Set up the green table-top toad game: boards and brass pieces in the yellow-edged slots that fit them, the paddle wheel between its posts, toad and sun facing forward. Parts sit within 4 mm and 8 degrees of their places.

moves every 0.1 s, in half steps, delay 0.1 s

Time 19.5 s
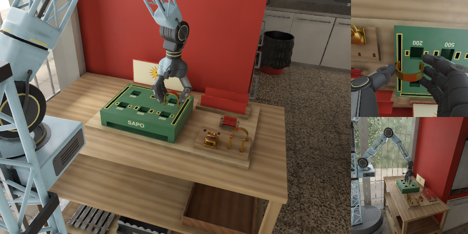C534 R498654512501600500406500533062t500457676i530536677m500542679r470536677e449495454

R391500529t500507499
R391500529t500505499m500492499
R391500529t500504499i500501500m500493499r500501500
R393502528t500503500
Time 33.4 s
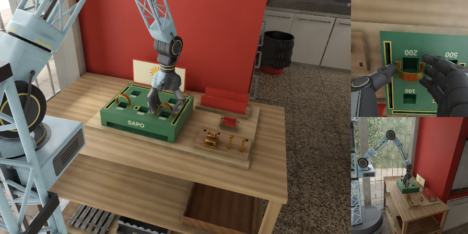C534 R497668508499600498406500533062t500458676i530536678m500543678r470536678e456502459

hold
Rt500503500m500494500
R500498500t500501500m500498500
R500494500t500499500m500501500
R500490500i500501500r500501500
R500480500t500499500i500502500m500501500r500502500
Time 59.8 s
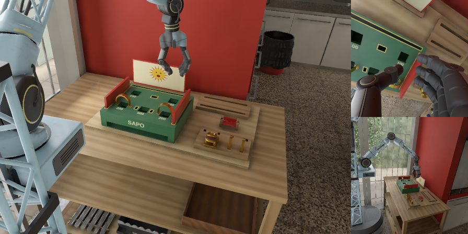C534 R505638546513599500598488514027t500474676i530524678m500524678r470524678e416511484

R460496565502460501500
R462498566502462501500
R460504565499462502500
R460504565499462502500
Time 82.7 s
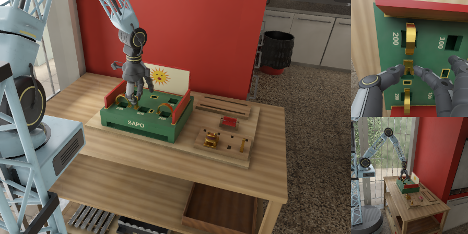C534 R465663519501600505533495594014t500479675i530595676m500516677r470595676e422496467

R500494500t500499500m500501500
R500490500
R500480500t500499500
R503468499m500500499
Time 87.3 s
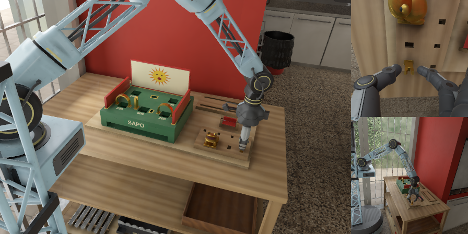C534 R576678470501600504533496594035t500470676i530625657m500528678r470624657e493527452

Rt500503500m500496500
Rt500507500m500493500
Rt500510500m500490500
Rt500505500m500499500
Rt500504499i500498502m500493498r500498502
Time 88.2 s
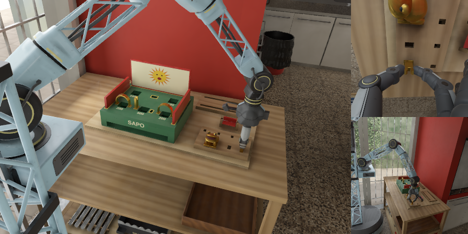C534 R576678470501600504533496594014t500479675i530618662m500516677r470618663e493527452

R498480499i500492506m500481492r500492506
R497466501i500492505r500492505
R496452503t500513495i500492505r500492505
R485438507i500492505r500492505
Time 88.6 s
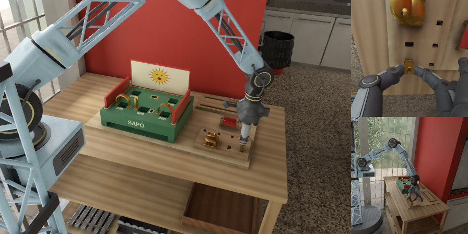C534 R575673470501600504533496594014t500479675i530610668m500517677r470609669e491525451

R465428515i500492505r500492505
R442424527i500492505r500492505
R423426536e424438511
R414434540
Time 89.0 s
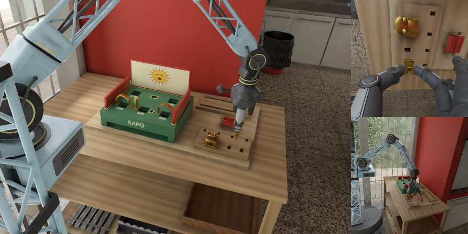C534 R565657475502600504533495594014t500479675i530600674m500517677r470599675e478511451

R409440541
R409444541
R406448542
R404450546
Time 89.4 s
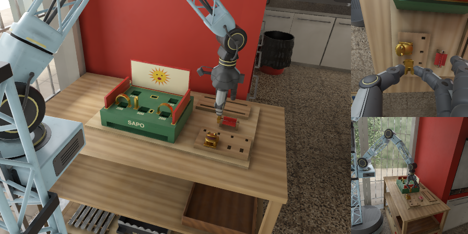C534 R546645483502600504533495594014t500479675i530599675m500517677r470598675e461499451

R402452546
R403454545
R403456545
R404458546e429466493
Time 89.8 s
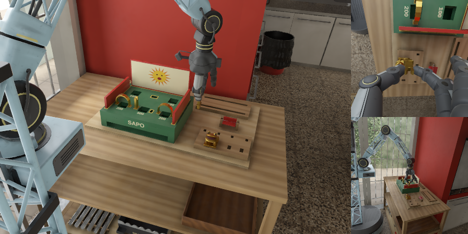C534 R528637492502600504533496594014t500479675i530599675m500517677r470598675e449492449

R402462546e431470492
R400468545e435474490
R399474547
R399484547
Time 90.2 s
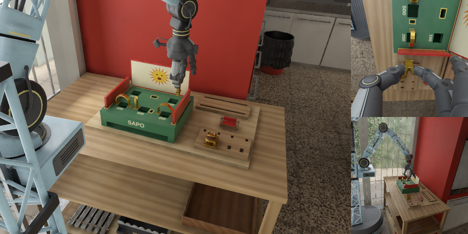C534 R505629502502600504533496594014t500479675i530599675m500517677r470598675e432485446

R399500547
R408522543
R425546537
R447568526
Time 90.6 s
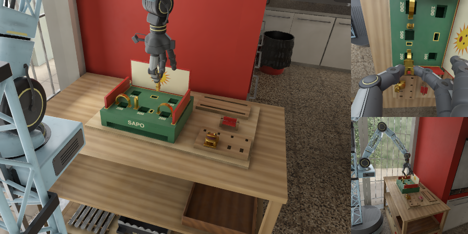C534 R486632511502600504533496594014t500479675i530599675m500517677r470598675e424484448

R469586515
R487586507
R497576501
R500554500502500501500
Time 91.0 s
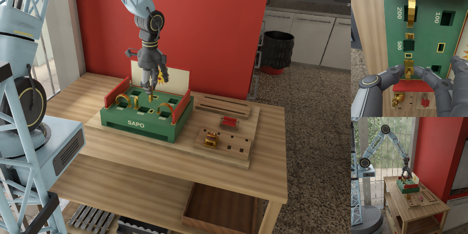C534 R481650513501600503533496594014t500479675i530599675m500517677r470598675e428491458

R501534498
R501518498
hold
hold
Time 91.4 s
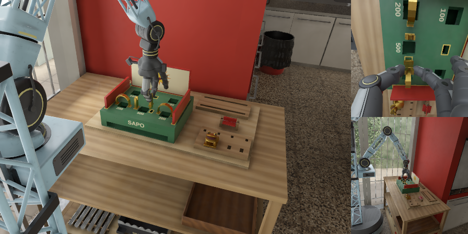C534 R482655513501600504533496594014t500479675i530599675m500517677r470598675e430493461

R500498500
hold
R500502500
R503510499501500503500e502506508
R503514499e506510510
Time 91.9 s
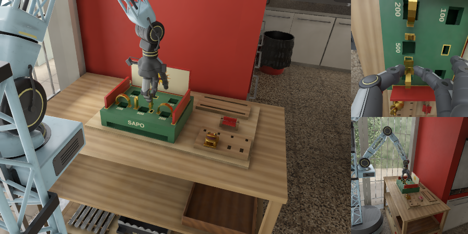C534 R481655513501600504533496594014t500479675i530599675m500517677r470598675e430493461

R502512501e507508508
R502510501e506504506
R500510500e506504506
R500512500
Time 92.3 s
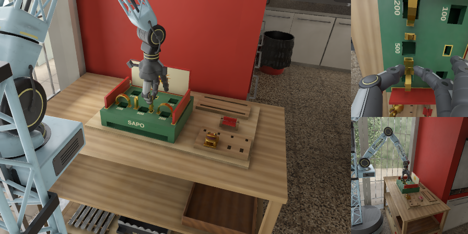C534 R482658513500600504533496594014t500479675i530599675m500517677r470598675e432495463

R500512500
R500514500
R500516500
R500514500
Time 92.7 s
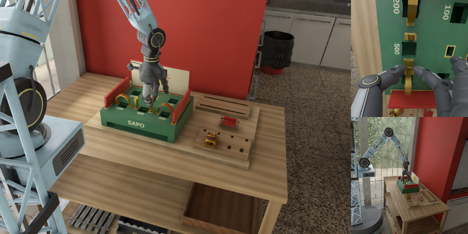C534 R482661513500600504533496594014t500479675i530599675m500517677r470598675e433497465

hold
hold
hold
Rt500507498m500490497
R500498500t500501500m500499500
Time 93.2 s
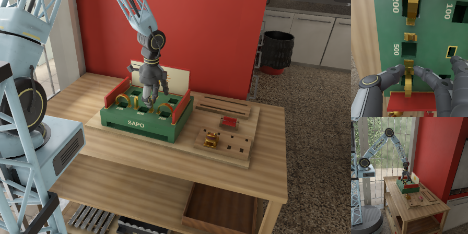C534 R482662513500600504533496594014t500479675i530599675m500517677r470598675e434497465

R500494500t500499500m500501500
R500490500
R500480500t500499499m500500499
R500468500t500499499m500500499
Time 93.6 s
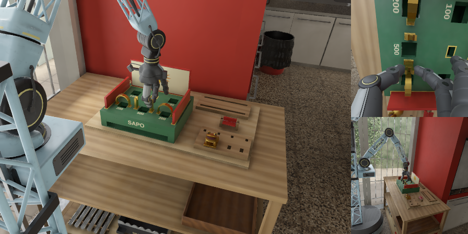C534 R482661513500600504533496594018t500477676i530599675m500519678r470598675e433496464

R503448499t500495500i500502499m500505500r500502499
R507432499t500492500i500513492m500509500r500514492
R523422499501500498500t500493501i500519487m500509501r500515491
R542420498504500497500i500519487r500514491
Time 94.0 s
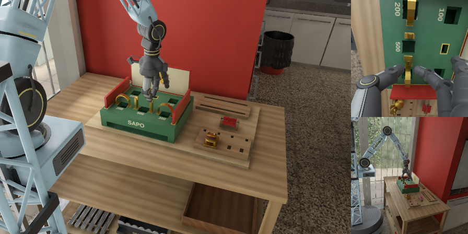C534 R483652513500600505533496594025t500474675i530601674m500522677r470601674e430492459

R569434499505500498500i500515489r500509493
R590450499505500498500i500509493r500509493
R602474501505500498500i500505496r500509492
R606490501506500497500r500508493
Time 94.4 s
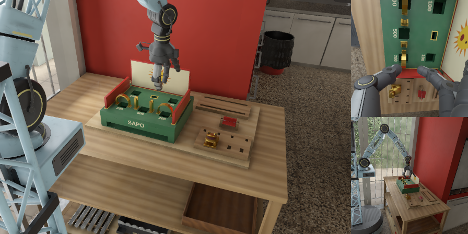C534 R498637513502600508533492594035t500470676i530623659m500528678r470618663e434488452

R610504499506502497500i500502498
R610512499506502497500e560530515
R610518499509500496500e563534514
R607522500509500496500i500502498e568536510
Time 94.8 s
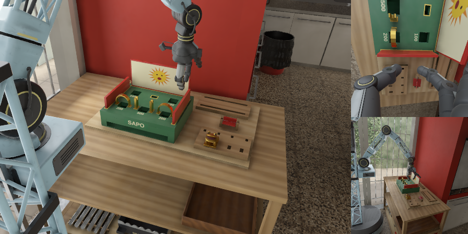C534 R521638513503599513533487594035t500470676i530623659m500528678r470624657e447494455

R607528497507500495500i500503497
R606534499507500495500
R602540501509500496500
R598544499509500496500
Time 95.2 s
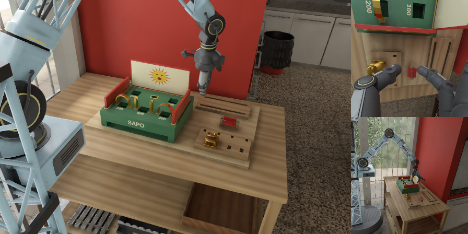C534 R540643513505598517532482593035t500470676i530622659m500528678r470624657e458501456

R595554497509500496500
R587562500507500495500
R573572499506500497500
R555574503506500497500
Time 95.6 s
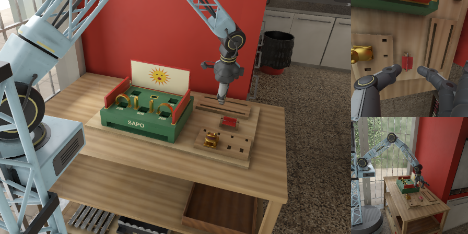C534 R562656513507597522532477592035t500470676i530622659m500528678r470624657e478516457

R537568500
R518556501e527536508
R506540501e514524508
R502526501e509514505
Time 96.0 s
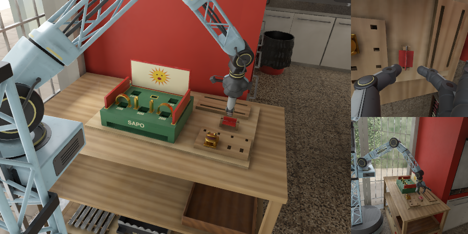C534 R569668513508597524532474591035t500470676i530622659m500528678r470624657e485523458

R498514499e504506500
hold
hold
R500498500
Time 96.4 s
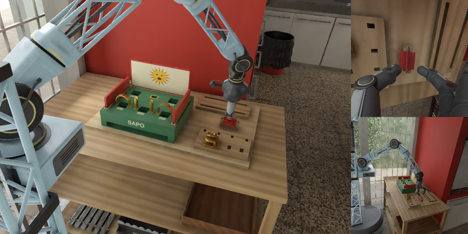C534 R569671513508597525532474591035t500470676i530622659m500528678r470624657e486526458

R500502500
R502512501
R501522503
R501532503503500499500
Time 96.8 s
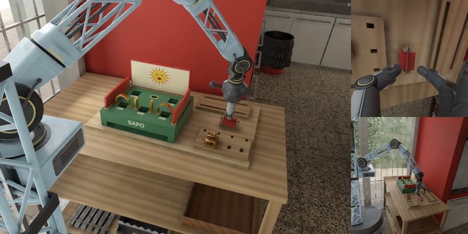C534 R569673514509597525532474591035t500470676i530622659m500528678r470624657e487527459

R500534504
R501528503
R502520505
hold
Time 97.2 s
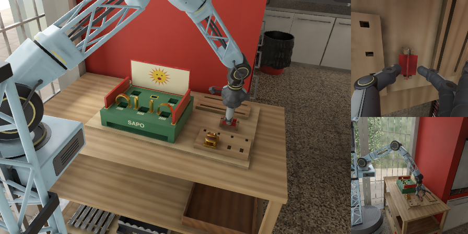C534 R570679514509596526532473591035t500470676i530622659m500528678r470624657e490531459

hold
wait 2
Rt500502500i500502498m500499500
Rt500505500m500495500
hold
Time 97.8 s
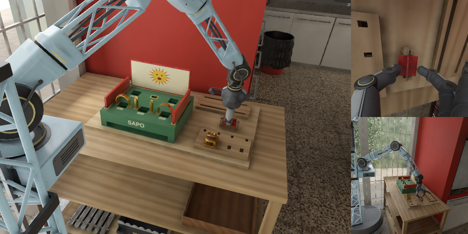C534 R570680514509596526532473591033t500471676i530622660m500527678r470624657e490531459

Rt500505500i500503497m500495500
Rt500505500m500495500
Rt500505500m500495500
Rt500505500m500495500
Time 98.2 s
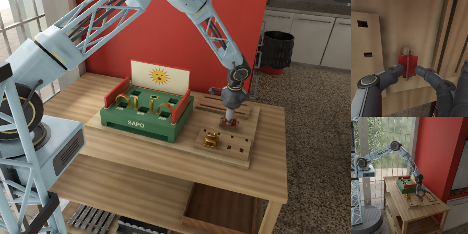C534 R570680514509596526532473591021t500477676i530621660m500521678r470624657e490531459

Rt500505500m500495500
Rt500505500m500495500
Rt500505500m500495500
Rt500505500m500495500
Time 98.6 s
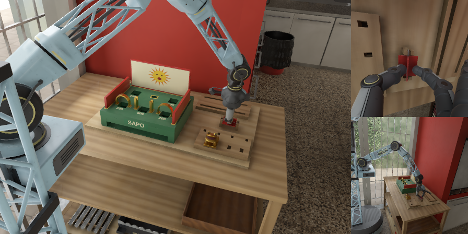C534 R570680514509596526532473591010t500482676i530621661m500515678r470624657e490531459

Rt500505500m500495500
Rt500505500m500495500
Rt500505500m500495500
Rt500502500m500495500
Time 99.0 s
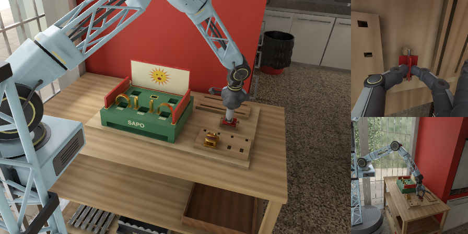C534 R570680514509596526532473591001t500487676i530621661m500511678r470624657e490531459

R500488500t500503498i500503497m500494497r500499501
R500476500t500507496i500499500m500487493r500493506
R500460500t500511495i500495504m500483491
R497446501t500511495i500493505m500485492r500492506
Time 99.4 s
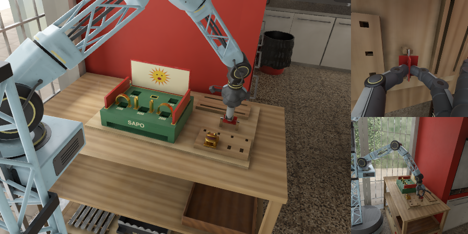C534 R569676514509596526532473591000t500487675i530616664m500509677r470620661e488528458

R493426501t500511495i500495504m500484493r500492506
R485410499497500501500i500496502r500492506e452448501
R470402500495500502500i500499501r500492505
R451404503494500503500r500492505
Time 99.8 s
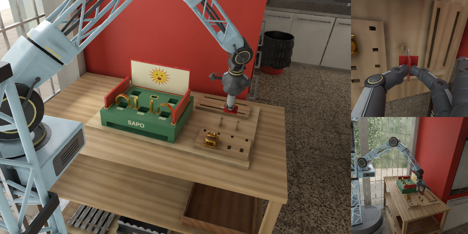C534 R566658514509597525532474591000t500488675i530609670m500509678r470611668e479518457

R433414502494500503500i500495503r500492505
R419424501495500502500i500497502r500492505
R405438503494500503500r500492505
R398450503494500503500i500498501r500493503
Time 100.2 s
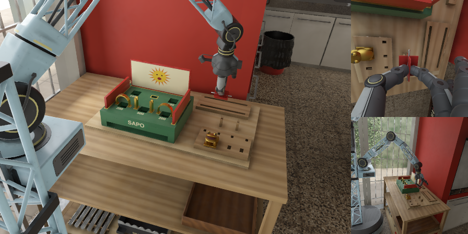C534 R551642515508597521532477592000t500488675i530606671m500509678r470601674e464504455

R395462504492500502500i500499500r500496502
R392470505492500502500
R388476505494500503500i500498501r500497501
R387480502494500503500i500495502r500497501
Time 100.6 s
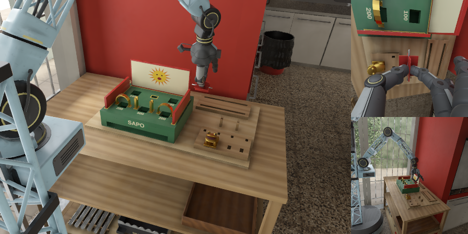C534 R531636515507598517532481593000t500488675i530605672m500509678r470597675e452496454

R388486500494500503500e428468495
R388490505494500503500
R387494507494500503500i500495502
R389496503492500502500
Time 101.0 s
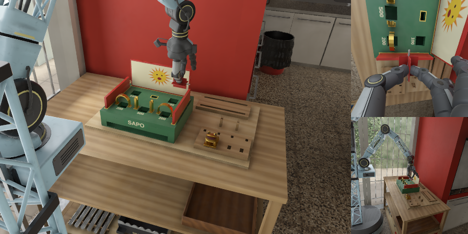C534 R505633516505599513533486593000t500488675i530599674m500509678r470594676e434488451

R389504503494500503500
R391512504494500503500
R401524503494498503500
R414534503
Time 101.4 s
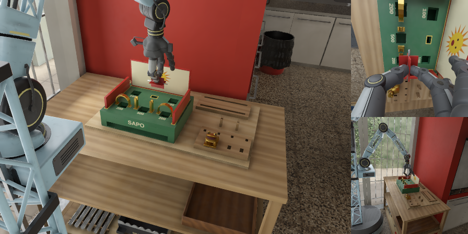C534 R483635516504600509533490594000t500488675i530596676m500509678r470594676e424485449

R437544502496500503500
R462546499
R483538502
R495526502
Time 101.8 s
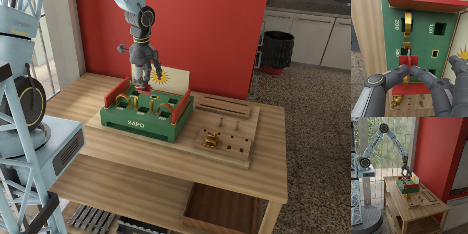C534 R473644517503600507533492594000t500488675i530595676m500509678r470594676e422487454

R500512500
R501502498
hold
hold
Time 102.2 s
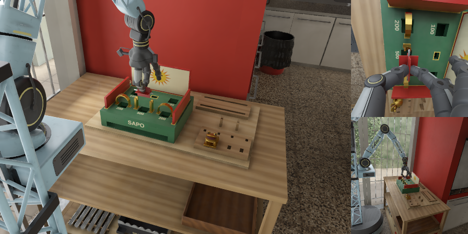C534 R473646516503600507533492594000t500488675i530595676m500509678r470594676e423487455

R499502497504500497500
R498506495506500497500
R498508495509500496500
R499512497508500498500
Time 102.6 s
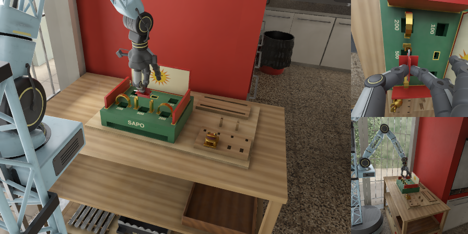C534 R473647516505599511533488594000t500488675i530595676m500509678r470594676e423487453

R499522497
R498528499501500498500
R499530502
R500526500
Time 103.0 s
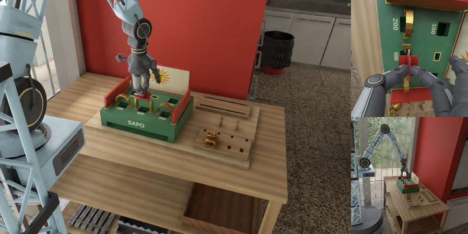C534 R473651516506599513532486594000t500488675i530595676m500509678r470594676e425488455

R501520498
R501516498
R498516499
R500516500
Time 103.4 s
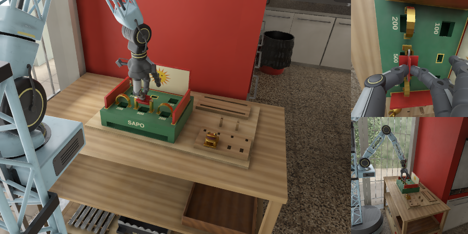C534 R473656516506599513532486594000t500488675i530595676m500509678r470594676e427490458

R500512500
R500504500
hold
hold
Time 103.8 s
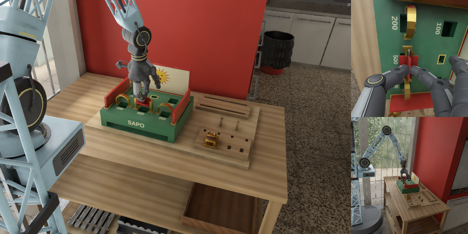C534 R473658516506599513532486594000t500488675i530595676m500509678r470594676e428491459

Rt500508497m500488495
R500496500t500503499m500496498
R500494500t500499500m500501500
R500490500
R500482500t500499500
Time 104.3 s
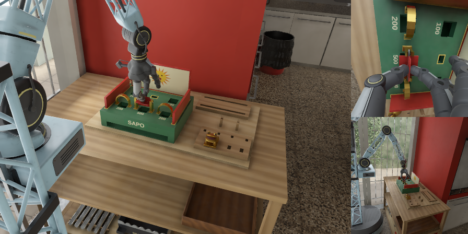C534 R473657516506599513532486594000t500487676i530595676m500510678r470594676e428491458

R500468500t500499500m500500499e482486483
R503448499500496500500t500497499m500502499e475476470
R507432495500490500500t500492500i500510495m500508500r500510495e477470455
R521424486497480501500t500489500i500519489m500512500r500517491
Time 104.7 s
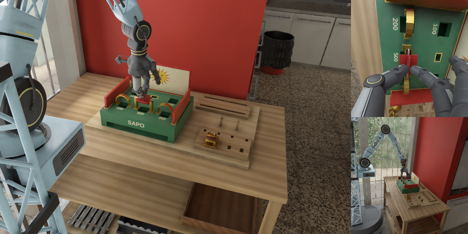C534 R473651516506599513531486594002t500485676i530595676m500511677r470594676e425488455

R537428482496470500500t500488501i500520488m500513501r500517491
R554448477496464500500t500487500i500518488m500512500r500516489
R562472470496462498500t500487500i500512491m500512500r500514489
R567494466496462498500t500487500i500508493m500512500r500512491
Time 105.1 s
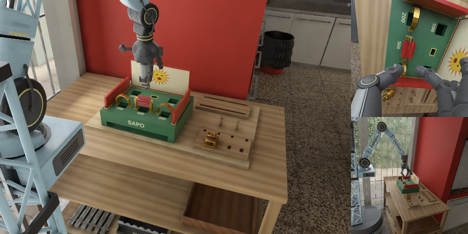C534 R482636511503599512509488599030t500472676i530618663m500526678r470614665e428482443

R566506468496462498500t500487500i500505496m500512500
R566516468496462498500t500488500m500512500r500504497
R566520468496462498500t500490500m500510500
R566522468496462498500t500494500
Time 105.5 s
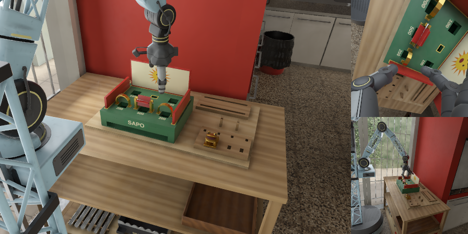C534 R495638505502599511481490598058t500458676i530625657m500540678r470625657e438484442

R566522468497462496500
R566522468497462496500
R564520467497462496500
R564522467497464496500
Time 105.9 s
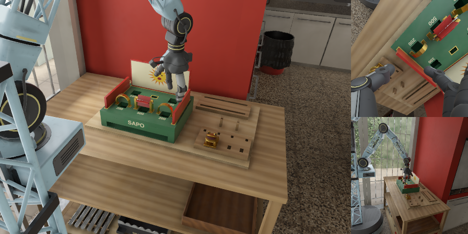C534 R509642498501600509455493589067t500454676i530625657m500544678r470625657e449488442

R565522469498464495500
R564522467498462495500
R566520468498462495500
R566522468499462497500e550520488
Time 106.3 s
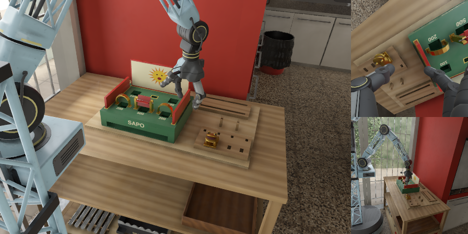C534 R521646492502600508435495576067t500454676i530625657m500544678r470625657e457491440

R564522467499462497500
R564524467500462496500
R563528468501464494500
R557540472500466496500
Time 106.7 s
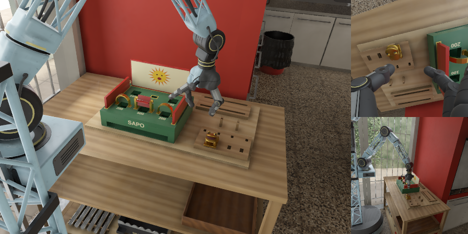C534 R536652484502600508415498552067t500454676i530625657m500544678r470625657e471497436

R547552476500470496500
R532558483500478496500
R519554490501486498500
R508538498501494498500
